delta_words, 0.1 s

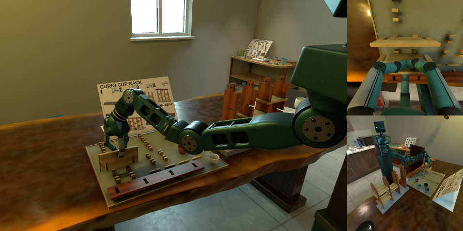R -208 504 793, 0 100 0, 100 0 -3, 2, tips 0 -6 148, 6 3 148, -13 8 152. Base. Camera 605, 1 39 92, 100 -2 0

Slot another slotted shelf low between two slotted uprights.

R right 9 up 39 away 3 tipaway 1 ccw 1 tipleft 1 open 24t500520487i472484475m535480470 B500500500
